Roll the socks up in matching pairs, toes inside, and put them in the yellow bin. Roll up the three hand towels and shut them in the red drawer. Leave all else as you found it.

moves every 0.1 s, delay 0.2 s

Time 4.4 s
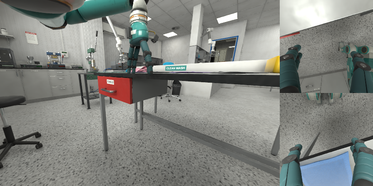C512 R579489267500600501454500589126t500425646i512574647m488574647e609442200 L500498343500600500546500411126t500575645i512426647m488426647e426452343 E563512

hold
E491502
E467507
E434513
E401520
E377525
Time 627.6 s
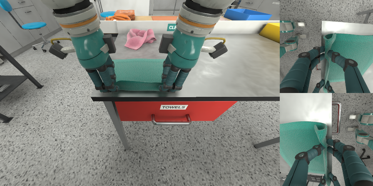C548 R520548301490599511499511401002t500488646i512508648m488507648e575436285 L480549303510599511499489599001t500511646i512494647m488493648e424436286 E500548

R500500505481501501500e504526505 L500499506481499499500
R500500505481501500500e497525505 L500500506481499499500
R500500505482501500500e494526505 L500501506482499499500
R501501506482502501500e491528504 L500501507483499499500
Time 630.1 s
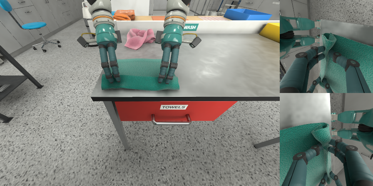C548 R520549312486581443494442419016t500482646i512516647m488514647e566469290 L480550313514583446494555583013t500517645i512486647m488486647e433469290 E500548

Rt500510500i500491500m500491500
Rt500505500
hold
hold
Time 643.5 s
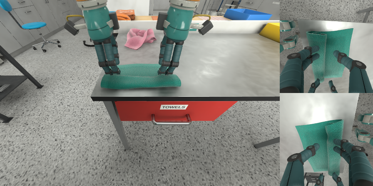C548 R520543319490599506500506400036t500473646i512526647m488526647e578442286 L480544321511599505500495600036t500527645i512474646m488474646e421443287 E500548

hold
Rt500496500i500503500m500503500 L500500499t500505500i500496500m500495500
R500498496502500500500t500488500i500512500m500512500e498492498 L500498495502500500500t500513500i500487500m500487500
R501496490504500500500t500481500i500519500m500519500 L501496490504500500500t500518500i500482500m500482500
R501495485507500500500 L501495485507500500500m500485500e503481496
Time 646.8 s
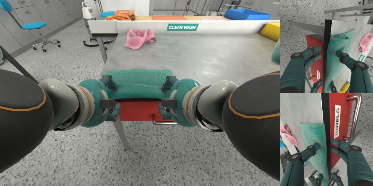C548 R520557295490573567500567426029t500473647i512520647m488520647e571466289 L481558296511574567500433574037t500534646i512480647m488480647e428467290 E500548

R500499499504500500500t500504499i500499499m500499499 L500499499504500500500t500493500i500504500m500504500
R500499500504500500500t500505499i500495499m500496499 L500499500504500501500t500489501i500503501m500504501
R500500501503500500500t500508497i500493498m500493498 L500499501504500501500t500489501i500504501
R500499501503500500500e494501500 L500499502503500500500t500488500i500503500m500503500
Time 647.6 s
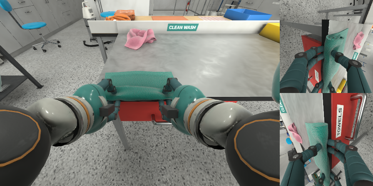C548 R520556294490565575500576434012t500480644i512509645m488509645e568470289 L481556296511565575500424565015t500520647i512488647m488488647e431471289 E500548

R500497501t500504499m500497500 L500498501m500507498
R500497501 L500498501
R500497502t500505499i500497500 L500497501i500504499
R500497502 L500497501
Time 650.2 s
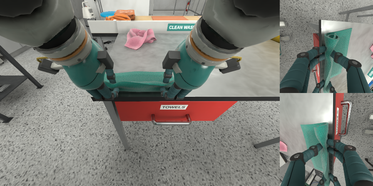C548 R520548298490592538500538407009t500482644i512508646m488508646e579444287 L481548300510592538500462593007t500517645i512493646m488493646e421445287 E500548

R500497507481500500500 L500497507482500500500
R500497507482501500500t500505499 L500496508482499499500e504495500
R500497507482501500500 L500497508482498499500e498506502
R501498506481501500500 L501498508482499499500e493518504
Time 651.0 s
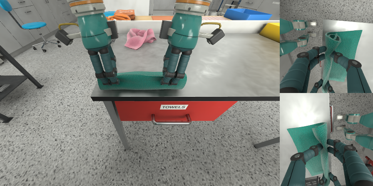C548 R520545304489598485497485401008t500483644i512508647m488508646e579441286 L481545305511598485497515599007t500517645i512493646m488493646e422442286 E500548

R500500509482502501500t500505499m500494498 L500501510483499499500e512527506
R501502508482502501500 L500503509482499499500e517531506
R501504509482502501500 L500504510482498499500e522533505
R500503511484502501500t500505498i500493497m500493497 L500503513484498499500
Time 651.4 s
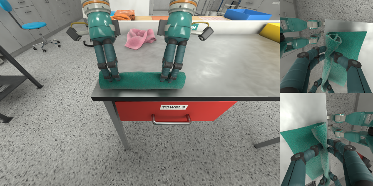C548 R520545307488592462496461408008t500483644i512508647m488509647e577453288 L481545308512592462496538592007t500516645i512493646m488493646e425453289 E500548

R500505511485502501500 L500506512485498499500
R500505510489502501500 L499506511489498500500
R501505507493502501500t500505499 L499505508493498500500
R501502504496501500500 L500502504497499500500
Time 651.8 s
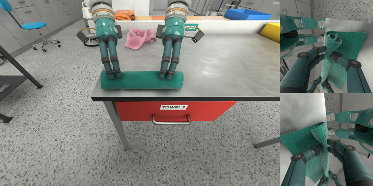C548 R520546311486580441494440420008t500484644i512508647m488509647e567467290 L481547312515579441495560579006t500516644i512493646m488493646e436468290 E500548

hold
hold
R500501500
hold
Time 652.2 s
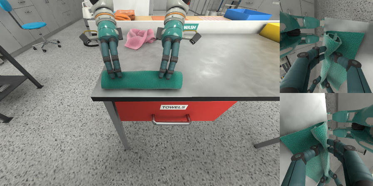C548 R520547313484575436493434425008t500484644i512508647m488509647e560474289 L482548314516575436494566575006t500516644i512493646m488493646e443475290 E500548

hold
R501500503505500500500 L499499503505501500500m500505498e490495501
R502500506510499499500t500501499i500500498m500499498e517488502 L498499506509501501500t500499499i500499499m500499499
R501498507511499499500t500493501i500511500m500511500e517486501 L499498506510501501500t500507500i500488500m500488500
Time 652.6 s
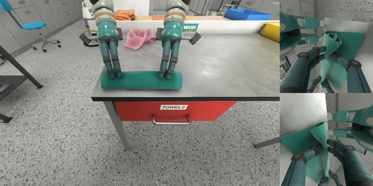C548 R520547313484576436493435424008t500484644i512508647m488509647e560474289 L481548314516576437494565576006t500516644i512493646m488493646e442475290 E500548

R501499505510499499500t500488501i500519500m500518500e515485501 L500499504511501501500t500512501i500481500m500481500
R501499505511499499500t500488501i500519500m500519500e514482501 L499498505511501501500t500512501i500481500m500481500
R499500505511499499500i500512500m500512500 L500499505511501500500
R499499505511499500500t500497500 L501500504511501500500i500494500m500494500
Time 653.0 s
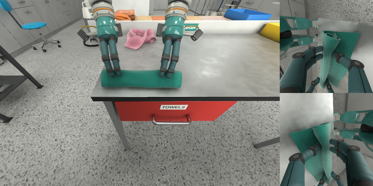C548 R521547316486585449494448415027t500476645i512520647m488520647e567468290 L481547317514585449494552585026t500524645i512481646m488480646e435468290 E500548

R500499505511498500500m500501500 L500499504511501501500t500501500m500499500
R500500505511499499500 L500500504511501501500
R500501505511499499500 L500500505511501500500
R500501505511499500500 L500501504510501500500
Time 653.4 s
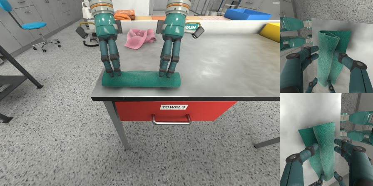C548 R521547318488592462495461408040t500471645i512528647m488528647e572461290 L481547319512592462495539592041t500529645i512472646m488472646e430462290 E500548

R499501504511499500500 L500502504511501500500e495486499
R500502503511499500500 L500502503511501501500
R500502502511498499500e503485498 L501502502511502501500
R500502502510498499500 L501502501510502500500
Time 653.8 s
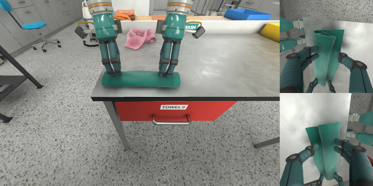C548 R521548320489597479497479402040t500471645i512528647m488528647e575456289 L481548322511597479497521598040t500529645i512472646m488472646e426456289 E500548

R499500503509499500500 L500500502508501500500
R500500502505499500500 L500500503505501500500
R500500502502499500500 L500501502502501500500
R500499502501499500500 L500499501501501500500
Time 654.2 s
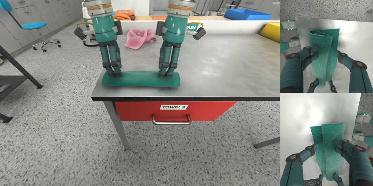C548 R520548321490599493499493400040t500471645i512528647m488528647e577451288 L481549323511599492499508600040t500529645i512472646m488472646e425452289 E500548

R499496501502500500500 L500495500502500500500
R500491499504500500500 L500492499504500500500
R500489498505500500500 L500490499505500500500
R500489499506500500500 L500489498505500500500
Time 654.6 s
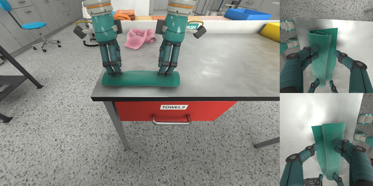C548 R520547322490599496500496400040t500471645i512528647m488528647e577450288 L481547323511599495500505600040t500529645i512472646m488472646e424450288 E500548

R500490499505500500500e501484497 L500489498505500500500
R500491499504500500500 L500491499504500500500
R500494499503500500500 L499494499503500500500
R500497500
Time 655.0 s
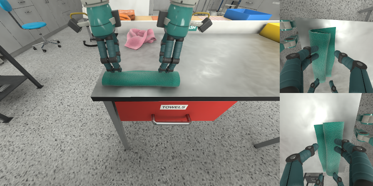C548 R520542321490599503500503400040t500471645i512528647m488528647e578443287 L481543323511599503500497600040t500529645i512472646m488472646e422445287 E500548

R500499500 L501499500
hold
hold
R500498496502500500500t500496500i500504500m500504500 L500498495502500500500t500505500i500495500m500495500
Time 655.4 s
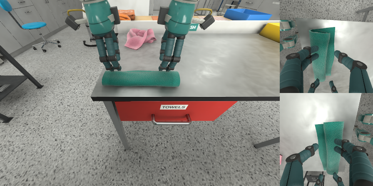C548 R520541321490599505500505400040t500471645i512528647m488528647e579441286 L481542323511599505500495600040t500529645i512472646m488472646e422443287 E500548

R500496491504500500500t500487500i500512500m500513500 L500496490504500500500t500513500i500487500m500487500e500486497
R500495486506500500500t500480500i500520500m500521500 L499495485505500500500t500521500i500479500m500479500
R500496482507500500500t500482500i500518500 L499496482506500501500t500517500
R500496482507500500500t500489500 L499497481507500501500i500489500
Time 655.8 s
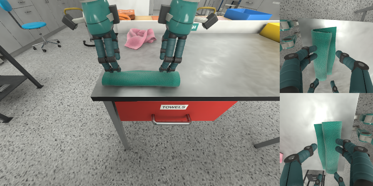C548 R520540319490599509500509400053t500464646i512534647m488535647e579439285 L481540320511599509500491600055t500537646i512465646m488465646e422440286 E500548

R500498483507500500500e494484495 L500498482507500500500
R500500483506500500500e494488497 L501500482506500499500m500498500
R499502483505500500500 L500502483505500500500
R500509484503500500500 L500509483503500500500
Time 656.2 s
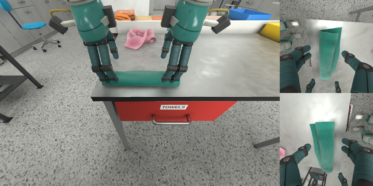C548 R521539312490598519500519402082t500450646i512549647m488549647e578432283 L481539313510598518500482598082t500550646i512451646m488451646e422433284 E500548

R500511486502500500500 L501511486502500500500
R500515489502500500500 L500516489502500500500
R500517493504500500500 L499517493504500500500
R500519496509500499500 L499518496509500501500
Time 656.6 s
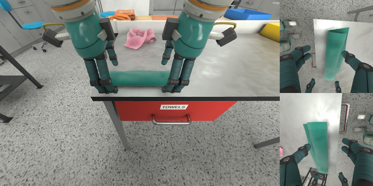C548 R520543304490597524500524403082t500450646i512549647m488549647e577432284 L481543306511596524500476597083t500550645i512451646m488451646e422433284 E500548

R500519498513500499500 L500519498513500501500
R500518500513501501500 L500519499513500500500
R499518500512500501500 L500518500511500499500
R499514500508500500500 L500514501508500499500
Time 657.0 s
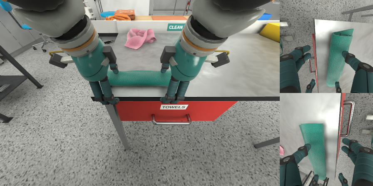C548 R521551303490592537500537407083t500449646i512549647m488549647e577441287 L481551304510592537501462593083t500550645i512451646m488451646e423442287 E500548

R499510500505500500500 L501510500504500500500
R500505500 L501505499502500500500
L500502500
hold
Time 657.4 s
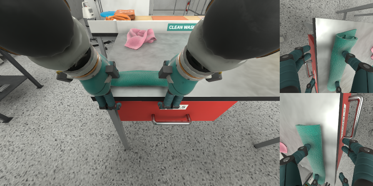C548 R520556303490588547500547412083t500449646i512549647m488549647e576451288 L481556305511588546500453588083t500551645i512451646m488451646e423452289 E500548

hold
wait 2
R500502495503500500500t500510500i500492500m500492500 L499502495503500501500t500490500i500509500m500509500
R500502490506500500500t500514500i500489500m500488500 L499502490506500501500t500487500i500512500m500512500
R500502488508500500500i500489500m500488500 L500502488507500500500i500512500m500512500
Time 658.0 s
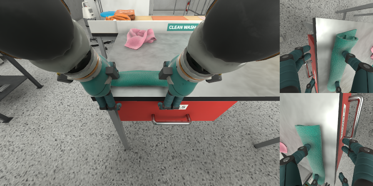C548 R520556303490588547500547412083t500449646i512549647m488549647e576452288 L481556305511588547500453588083t500551645i512451646m488451646e423453289 E500548

R500501488508500500500i500488500m500488500 L500501489507500500500t500492500i500512500m500512500
R500502489507500500500t500509500i500488500m500488500 L500502489507500500500t500493500i500512500m500512500
R500502490506500500500t500511500i500488500m500488500 L500502490507500500500t500489500i500512500m500512500
R500501491506500500500t500512500i500487500m500488500 L500501491506500500500t500488500i500512500m500512500
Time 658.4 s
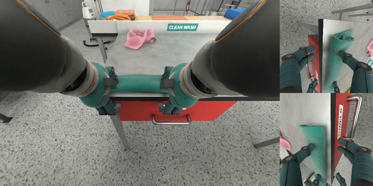C548 R520557299490582556500556417060t500460646i512538647m488537647e575457289 L481557300511583555501444583061t500541646i512463647m488463646e424458289 E500548

R500501492506500500500t500512500i500487500m500488500 L500501492506500500500t500488500i500512500m500512500e508510501
R500501493506500500500t500503500i500487500m500488500 L500501493506499500500t500501500i500512500m500512500
R500501493505500500500t500499500i500488500m500488500 L500501494505500500500i500512500m500512500
R500501495504500500500t500507498i500497499m500498499 L500501495504500500500t500494498i500501499m500501499
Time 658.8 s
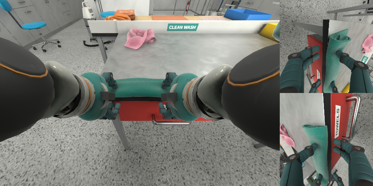C548 R520557295490576564500564423037t500469646i512523647m488523647e573463289 L481557297511577563501436577039t500533646i512477647m488477647e426463290 E500548

R500500496504500500500t500506499i500496499m500497499 L500500497505500500500t500495499i500503500m500503500
R500499497504500500500t500514499i500497500m500497500 L500499498505500500500t500487500i500503500m500503500
R500499499504500500500t500513500 L500499499504500500500t500488500
R500499500504500500500t500513499 L500499500503500500500t500488500
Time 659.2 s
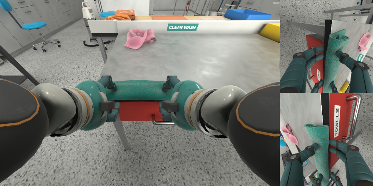C548 R520556293490572569500569428026t500472646i512514646m488515646e571467289 L481557295511571569500430572031t500532645i512484646m488485646e429468290 E500548

R500500501504500500500t500504498i500496499m500497499 L500500501503500500500t500487500
R500500502503500500500t500507497i500492498m500493498 L500500501503500500500t500497498i500503499m500502499
R500500502503500499500t500509496i500490497m500491497 L500499501503500500500t500494497i500506498m500506498
R500499502503501499500 L500499502503500500500t500491496i500509497m500509497
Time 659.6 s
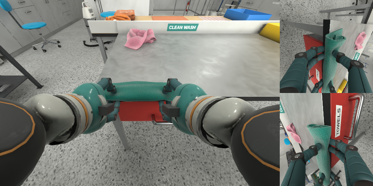C548 R520556293489568573500573432017t500479647i512513647m488513647e569470289 L481556295511568573500427568019t500524646i512488647m488488647e430470290 E500548

R500498502502500500500 L500499502m500508498
R500498502 L500498502501500500500i500505499
R500498502 L500498502
R500498501
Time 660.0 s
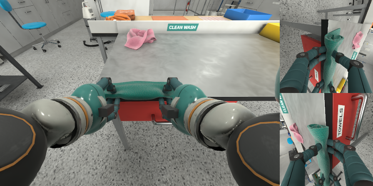C548 R520555294490564576500576435011t500480645i512507646m488508646e568471289 L481556295511564576500424565010t500520645i512493645m488493645e431471290 E500548

R500498501 L500498501
R500498502 L500498502
L500498502
R500499501
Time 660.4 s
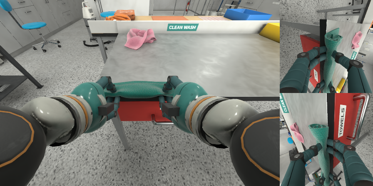C548 R520554294490564576500576436008t500481645i512507646m488507645e568470289 L481555296511564576500424564008t500520645i512494645m488494645e431470290 E500548

R500499501 L500499501
R500499501
hold
hold
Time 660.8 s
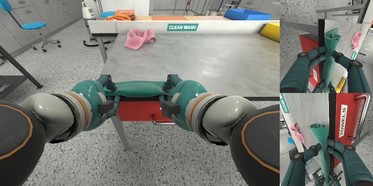C548 R520554295490564576500576436008t500481645i512507646m488507645e569469289 L481554296511564576500424564008t500519645i512494646m488494645e431469290 E500548

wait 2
R500497501497501500500 L499497501497500500500
R500494502493500500500 L500494502492500500500
R500492504488500500500 L500491503488500500500
R501491504484500500500 L500491503484500500500
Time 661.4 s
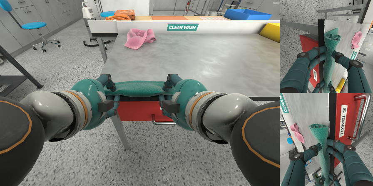C548 R520553295490565575500575434008t500481645i512507646m488507645e569468290 L481553297511565575500425566008t500519645i512494646m488494645e430468290 E500548

R500491505483500500500e514462496 L500491504483500500500
R500493505482500500500e512464495 L500492505483500500500
R500494506482500500500 L500493505482500500500i500504498
R501495505482500500500 L501495505482500500500
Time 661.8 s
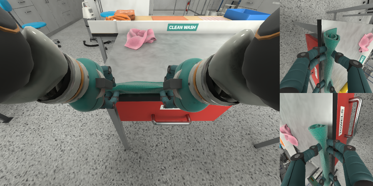C548 R520550296490580560500560420008t500482645i512507646m488507645e575454289 L481550298511580559500440580008t500519645i512494646m488494645e424455289 E500548

R501494506482500500500 L500494506483500500500
R500496506482500500500 L500495506483500500500
R500497506483500499500 L500496506482500500500
R501497506482500499500 L500497507482500500500
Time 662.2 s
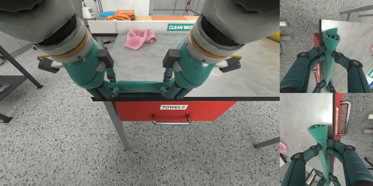C548 R520548298490591539500540408007t500482644i512507646m488507645e579441286 L481548299510591539500460592008t500518645i512493646m488494646e421443286 E500548

R501497506482500500500 L500497507483499500500
R500497506482501501500 L500497507483499500500e501501501
R500498506482501501500e506511502 L500498507482499499500e496511502
R501499505482501500500 L500499506482499499500
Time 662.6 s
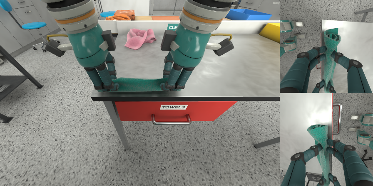C548 R520546301490599512499512401007t500483644i512507646m488507645e577435285 L481546302510599512500488599007t500518644i512493646m488494646e423436285 E500548

R500498506482501500500 L500498506482499500500
R500500506482501500500 L500499506482499500500
R501500506482501501500 L500500508483499499500
R501501507482502501500 L500501509483499499500
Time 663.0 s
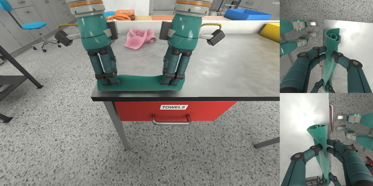C548 R520545303490599486497486401006t500483644i512507646m488507645e579442286 L481545305511598486498515599007t500518644i512493646m488494646e421443287 E500548

R500502508483502501500 L500502509483498499500
R500503509483502501500e483526505 L500503509483498499500e518526506
R500504510483502501500 L499504511484498499500
R500504510485502501500 L500505512485498499500
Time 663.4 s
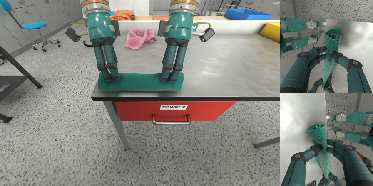C548 R520545306488591461495461408006t500484644i512507646m488507645e577454288 L481545308513591461496540592007t500517644i512493646m488494646e424455289 E500548

R500505509489502501500t500504499 L500506510489498500500
R501505507493502500500 L500505507493498500500
R501503503496501500500 L500502503496499500500
hold
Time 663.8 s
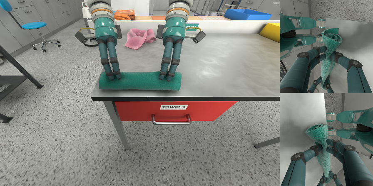C548 R520546310485581443494441419006t500484644i512507646m488507645e568466290 L481547312515580442494559581007t500517644i512493646m488494646e434467290 E500548

Rm500496499
hold
L499501501501500500500
R501501504504500499500t500499500i500501499m500503500 L499500504504500500500t500499500i500498500m500497500
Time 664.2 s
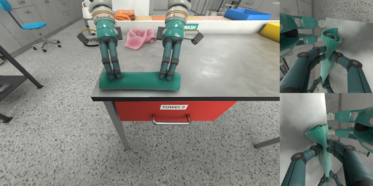C548 R520547311484579440493439421006t500484644i512507646m488507646e566469290 L481548312516578440493562578007t500517644i512493646m488494646e436470290 E500548

R501501507508499499500t500492501i500513500m500514501 L498500507508501501500t500507501i500487501m500486501
R501499506510499499500t500487501i500520500m500521500 L499499506510501501500t500512501i500479501m500479501
R501499505510499499500t500487501i500520500m500520500 L499500504510501501500t500512501i500480500m500480500
R500499504510499499500t500492501i500513500m500513500 L500499504510501500500i500487500m500487500
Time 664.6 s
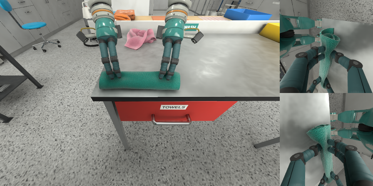C548 R521547313485583446493445417016t500480644i512513646m488513646e567467290 L481548314514583446494555583017t500520645i512487646m488487646e435468290 E500548

R500500504510498499500i500506500m500505500 L501499504510501500500t500503500m500494500
R500499504511498500500 L501499503510501501500
R500500504510499500500 L500500504510502501500
R500500504510499499500 L500501504510502500500
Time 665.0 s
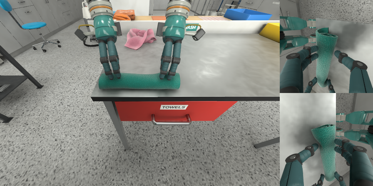C548 R521547315488590459495458409042t500470646i512529646m488529646e572461290 L481548317513590459495542591042t500530645i512471647m488471647e430462290 E500548

R499501504510499499500 L500501503510501500500
R499500503510499500500 L500500503510501501500
R500500503510499500500 L500500502510501501500
R500500502510499500500e503485498 L501499501510501500500e496485498
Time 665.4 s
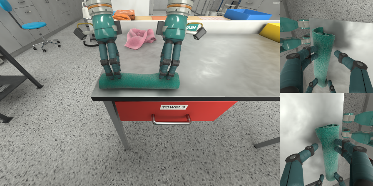C548 R521548317489596473496473404042t500470646i512529646m488529646e575456289 L481548318512596473497527596042t500530645i512471647m488471647e426457289 E500548

R500498501510499500500 L500499501510501500500
R500498501509498499500 L500498501509501500500
R500499501508498499500 L500499500508501500500
R499500501505499500500 L500499501505501500500
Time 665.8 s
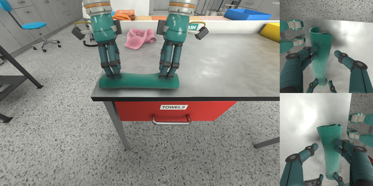C548 R521547318489599488498487401042t500470646i512529646m488529646e577450288 L481548319511599488499513599042t500530645i512471647m488471647e424451289 E500548

R499499502 L500500501
R500498501501499500500 L500499501501501500500
R500495500502499500500 L500495500502501500500
R500492499504500500500 L500491499504500500500
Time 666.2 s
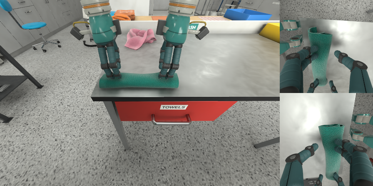C548 R520547318490599494499493400042t500470646i512529646m488529646e577447288 L481547320511599493500507600042t500530645i512471647m488471647e423448288 E500548

R500490499505500500500 L500490498505500500500
R500489499505500500500 L500489498505500500500
R500489499505500500500 L500489499505500500500e500484497
R500491499504500500500 L500492499504500500500
